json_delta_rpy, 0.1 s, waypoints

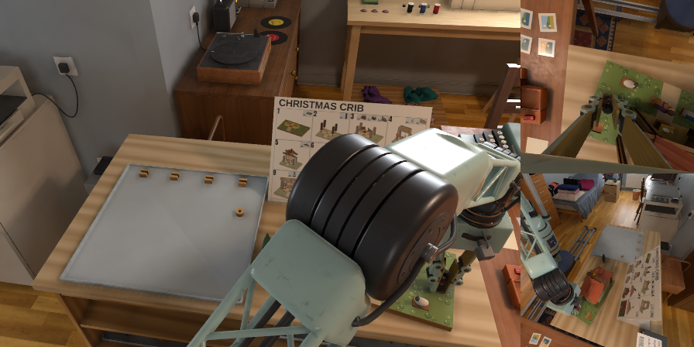R 796 -592 46, -1 1 -100, -2 100 1, 20. Base. Camera 185 -286 888, 73 13 -67, 16 -99 -2

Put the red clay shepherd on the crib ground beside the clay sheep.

{"arm": {"position": {"x": -0.1, "y": 0.1, "z": 0.0}, "rotation": {"roll": 0.3, "pitch": 0.0, "yaw": 0.0}, "grip": 0.19}, "base": {"forward": 0.0, "left": 0.4, "turn_left": 0.0}}
